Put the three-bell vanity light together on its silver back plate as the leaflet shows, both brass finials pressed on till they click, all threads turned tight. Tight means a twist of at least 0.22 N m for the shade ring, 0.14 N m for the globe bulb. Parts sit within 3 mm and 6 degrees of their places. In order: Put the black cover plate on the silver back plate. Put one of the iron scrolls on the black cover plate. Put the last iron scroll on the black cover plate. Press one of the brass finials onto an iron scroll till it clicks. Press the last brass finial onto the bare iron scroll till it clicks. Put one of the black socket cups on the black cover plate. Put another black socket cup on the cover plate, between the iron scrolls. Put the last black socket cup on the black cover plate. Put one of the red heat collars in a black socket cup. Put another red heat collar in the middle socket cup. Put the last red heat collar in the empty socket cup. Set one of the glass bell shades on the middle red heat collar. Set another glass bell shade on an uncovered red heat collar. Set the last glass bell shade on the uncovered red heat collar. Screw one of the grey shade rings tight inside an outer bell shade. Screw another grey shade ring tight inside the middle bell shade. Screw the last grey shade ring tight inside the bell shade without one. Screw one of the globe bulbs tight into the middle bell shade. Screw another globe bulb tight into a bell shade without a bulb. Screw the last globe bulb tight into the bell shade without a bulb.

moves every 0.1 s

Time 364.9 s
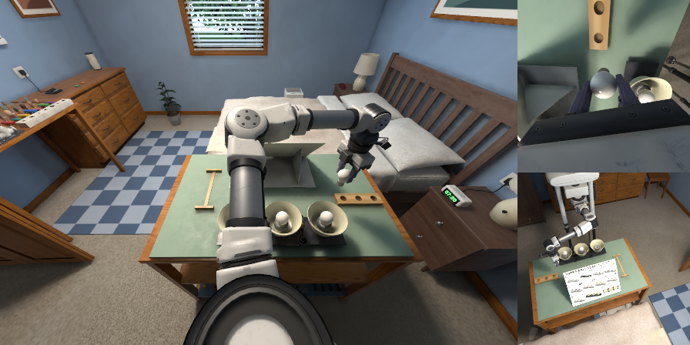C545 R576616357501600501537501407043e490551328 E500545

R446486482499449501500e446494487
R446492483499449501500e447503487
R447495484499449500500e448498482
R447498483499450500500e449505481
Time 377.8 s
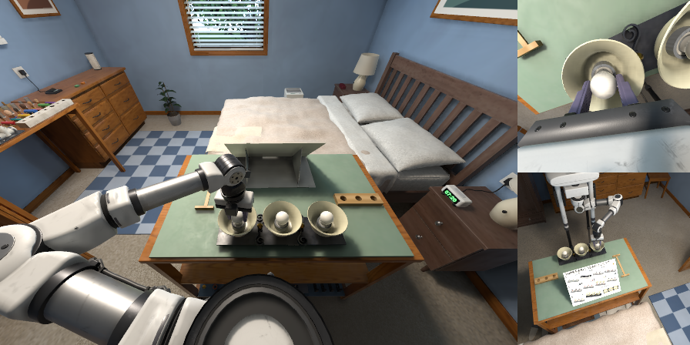C545 R482635323500600500597500475044e414566264 E500545

R500500500500559500500
R500500500500559500500
R499500500500559500500e499510500
R499500500500560500500
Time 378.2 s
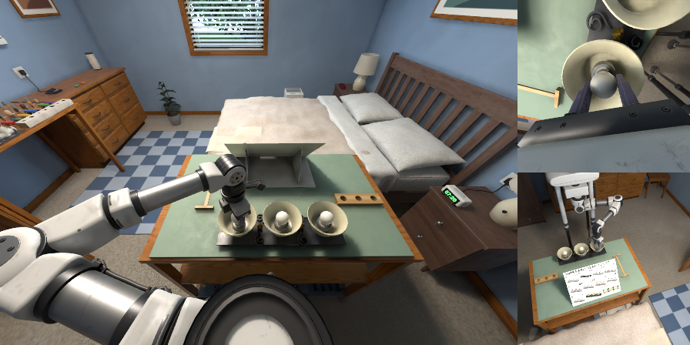C545 R482635323500600500547500412044e414569265 E500545

R499500500500560499500
R500500500500559499500
R499500500500559500500
R499500500500559500500
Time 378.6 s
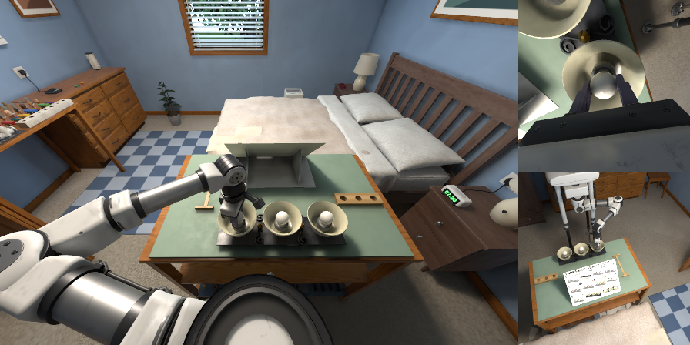C545 R482635323500600500466500406044e414571265 E500545

R499500500501560500500
R499500500501560500500
R500500500500559500500
R500500501500559499500
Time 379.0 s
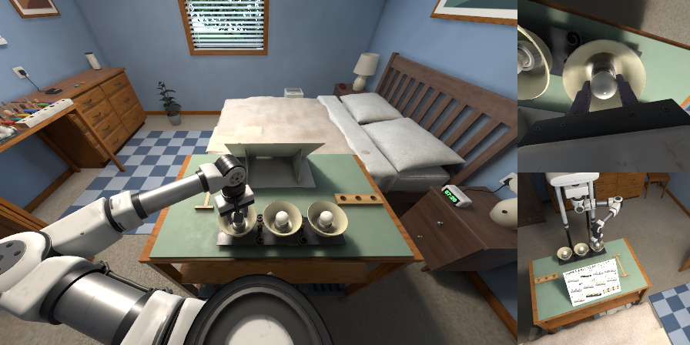C545 R482636323500600500407500462044e414572265 E500545

R500500500500559499500
R500500500500560499500
R500500500501560499500e500507499
R500500500501556499500
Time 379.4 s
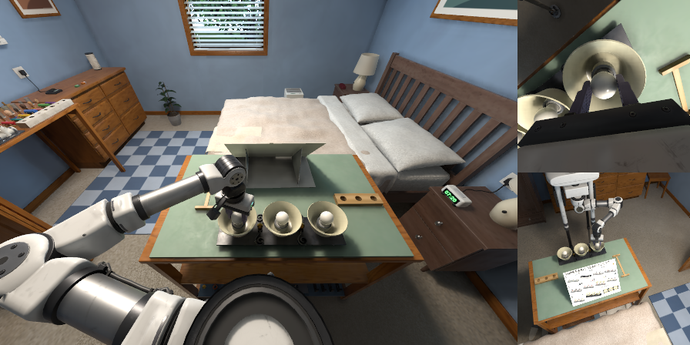C545 R482636323500600500410500543044e414574265 E500545

R500500500500536499500
hold
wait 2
R500499500500500500510
R500499500500500500509
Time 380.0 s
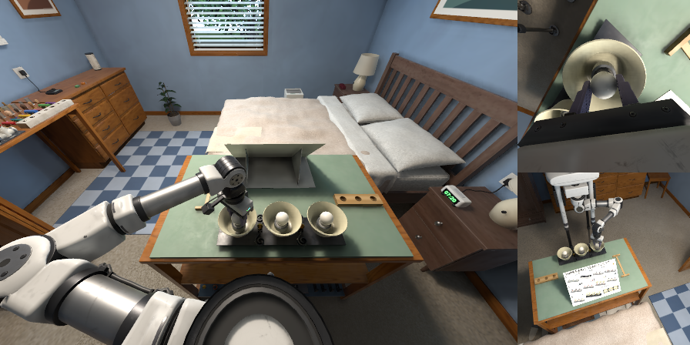C545 R482637323500600500421500562044e413575264 E500545

hold
hold
hold
hold
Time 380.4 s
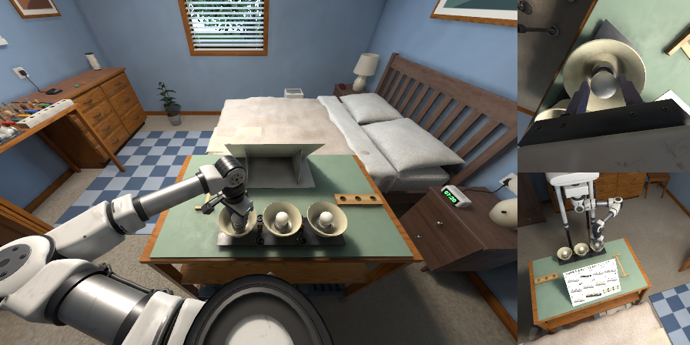C545 R482636323500600500421500562053e413575264 E500545

R500501500500488500500
R500500500500466500500
R500500500500449500500
R500500500500442500500
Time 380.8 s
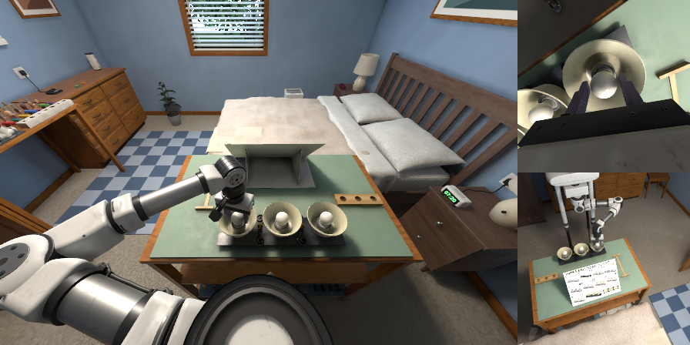C545 R482636323500600500401500516053e413574264 E500545

R500500500500441500500e501500501
R500500500500441500500
R500500500500441499500
R500500500500441500500
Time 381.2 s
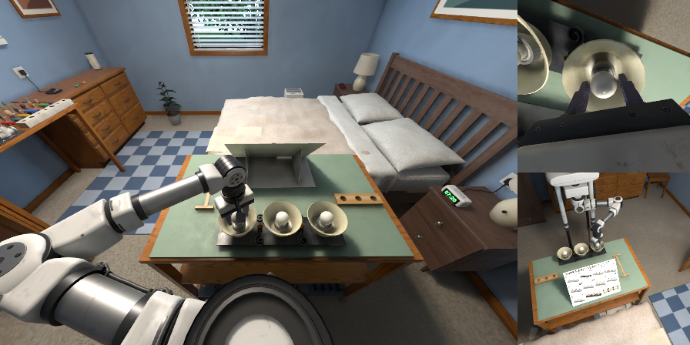C545 R481636323500600500421500438053e414573264 E500545

R500500500499441500500
R500500500500441500500
R500500500500441500500
R500500500500441500500e499499498
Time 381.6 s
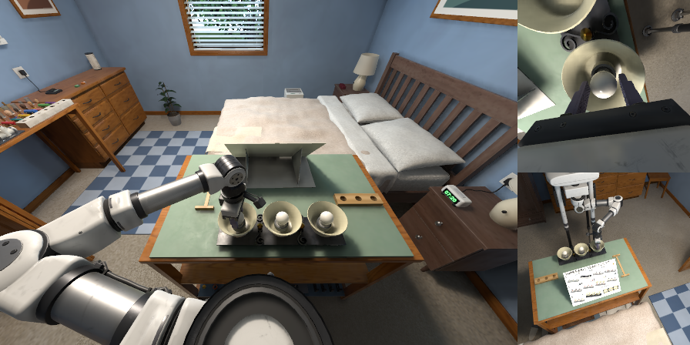C545 R482636323500600500493500400053e414571264 E500545

R500500500500441500500
R500500500500441500500
R500500500500442500500
R500500500500442500500
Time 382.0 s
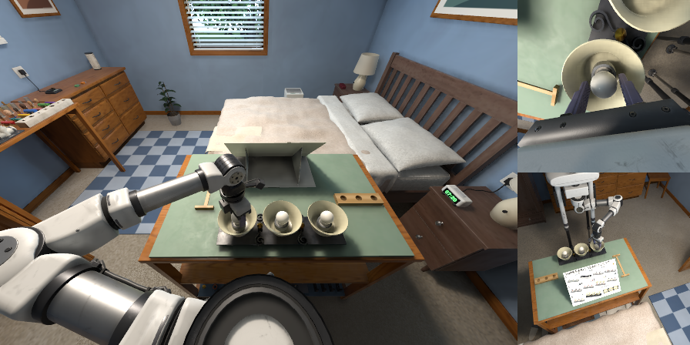C545 R481635323500600500568500427053e414568264 E500545

R500500500500441500500e500497500
R500500500500441500500
R500500500500441500500
R500500500500441500500
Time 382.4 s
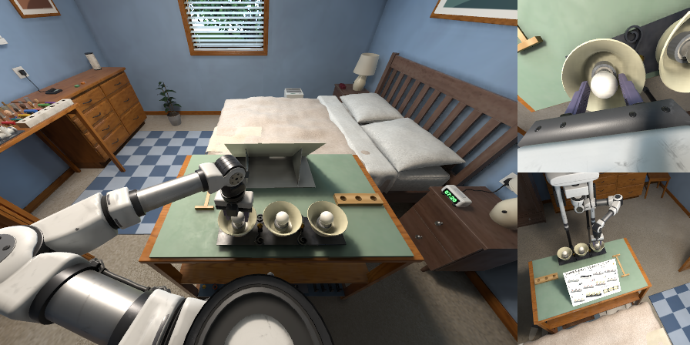C545 R481636323500600500600500501053e414567264 E500545

R500500500500441500500
R500500500500441500500
R500500500500454500500e501497500
R500500500500476500500
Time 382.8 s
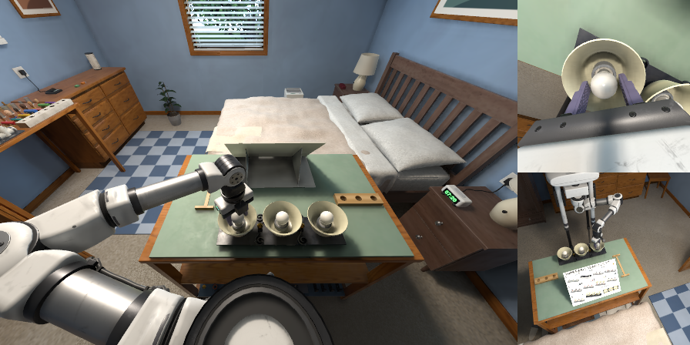C545 R481636323500600500575500566053e415564264 E500545

R500500500
R500500500500499500500
hold
hold
R500500500500500500493
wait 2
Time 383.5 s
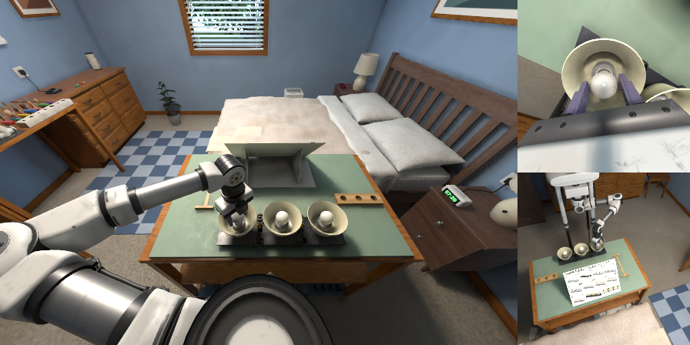C545 R482635323500600500573500568053e415564264 E500545

hold
hold
R500500500500500500493
hold
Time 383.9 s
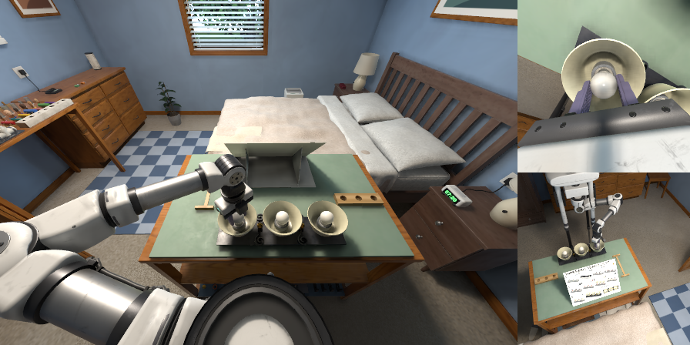C545 R482635323500600500573500568043e415564264 E500545

hold
R500500500500513500500
R500500500500535500493
R500500500500552500504
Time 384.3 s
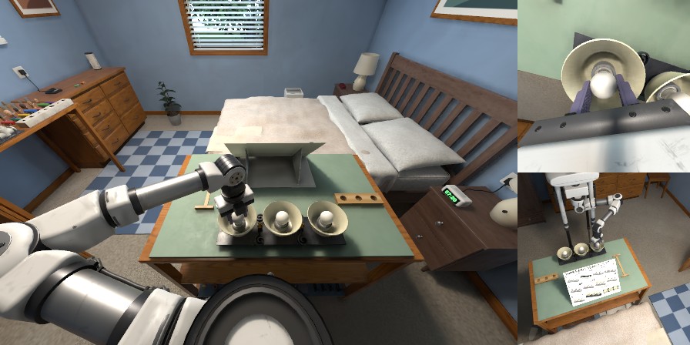C545 R482635323500600500591500542043e414565264 E500545

R500500500500558500500
R500500500500558500500
R500500500500559500500
R500500500500559500500e499510501
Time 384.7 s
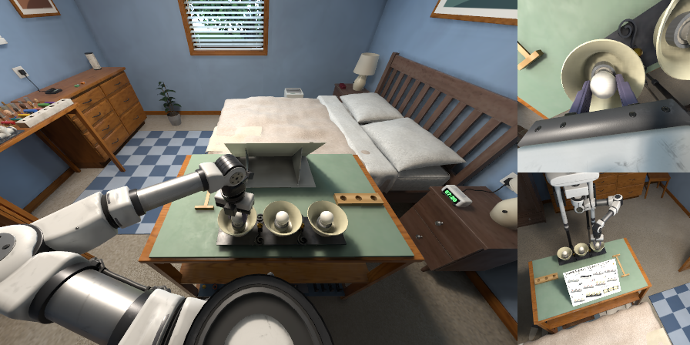C545 R482636323500600500593500462043e414567265 E500545

R500500500500559500500
R500500500500559500500
R499500500500559499500
R499500500500559499500
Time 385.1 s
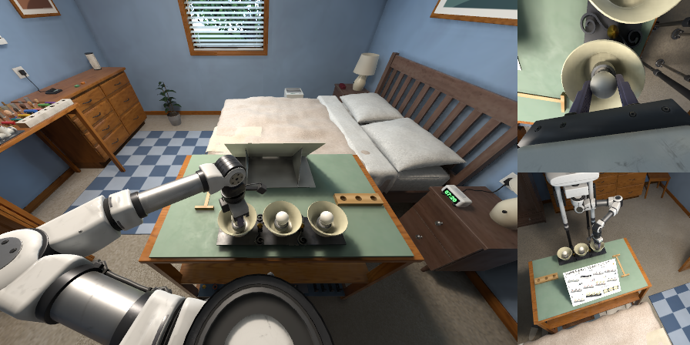C545 R482636323500600500535500406043e414570265 E500545

R500500500500559500500
R500500500500559500500
R500500500500558500500
R499500500500558500500
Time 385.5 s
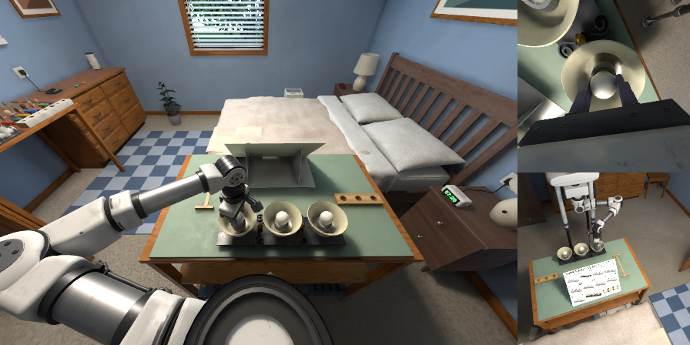C545 R482636323500600500455500411043e414571265 E500545

R499500500500559500500
R500500500500559500500e499508500
R500500500500559500500
R500500500500559499500
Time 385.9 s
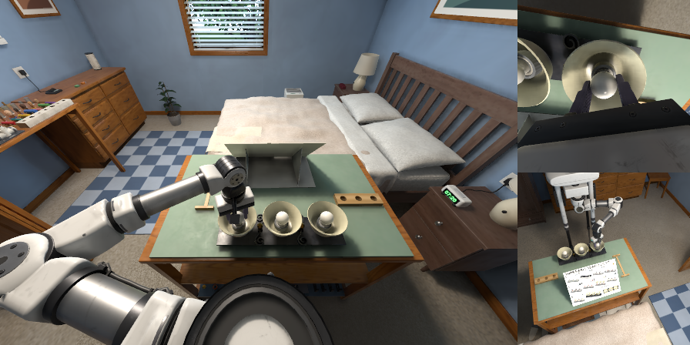C545 R482636323500600500404500473043e414574265 E500545

R500500500500559499500
R500500500500559499500
R500500500501559499500
R500500500500547499500
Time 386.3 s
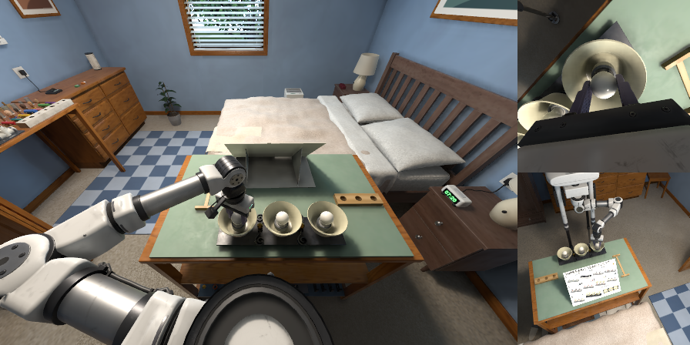C545 R482637323500600500414500552043e414574265 E500545

R500500500500524499500
R500499500500507500500
hold
hold
hold
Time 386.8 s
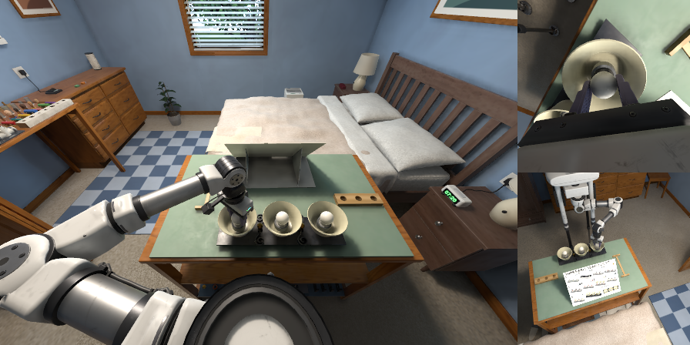C545 R482637323500600500421500562043e414574264 E500545

hold
R500498500
hold
hold
R500498500500500500510
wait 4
